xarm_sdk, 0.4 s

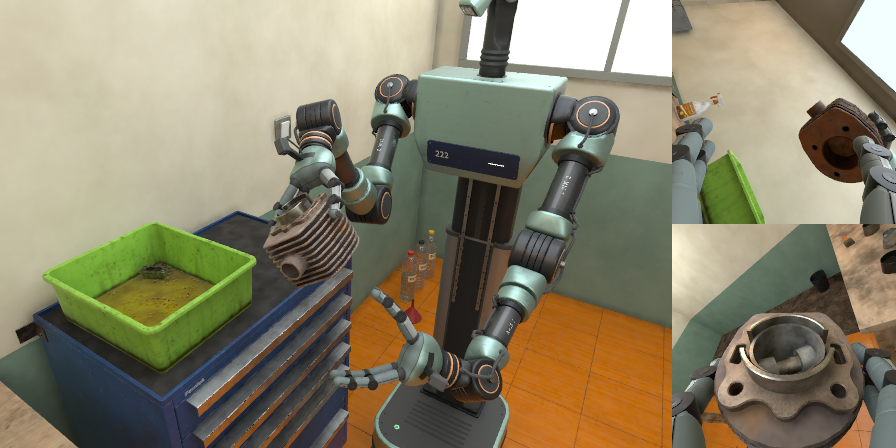R 696 -88 1315, 77 42 -48, 10 -82 -57, 112, tips 0 -61 147, 12 67 146, -12 67 146. L 723 33 1154, 55 -69 48, -55 14 82, 126, tips 0 75 145, 12 -74 147, -12 -74 147. Camera 1225 307 1651, -75 -48 -46, -54 84 1
right.set_servo_cartesian([696.4, -87.9, 1315.4, -130.0, -42.0, -31.8])
right.set_gripper_position(752)
right.move_thumb(0.0, -61.3, 147.5)
right.move_index(11.5, 67.3, 146.1)
right.move_middle(-11.5, 67.4, 146.3)
left.set_servo_cartesian([723.5, 32.6, 1153.9, 59.8, -17.5, 48.5])
left.set_gripper_position(850)
left.move_thumb(0.0, 75.1, 145.4)
left.move_index(11.5, -74.1, 146.5)
left.move_middle(-11.5, -74.1, 146.5)

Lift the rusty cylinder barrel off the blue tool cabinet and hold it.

right.set_servo_cartesian([722.2, -39.5, 1322.8, -123.1, -39.7, -27.7])
right.set_gripper_position(652)
right.move_thumb(0.0, -8.9, 142.7)
right.move_index(11.5, 18.3, 146.2)
right.move_middle(-11.5, 18.0, 146.5)
left.set_servo_cartesian([722.1, 33.8, 1154.9, 59.7, -17.6, 48.5])
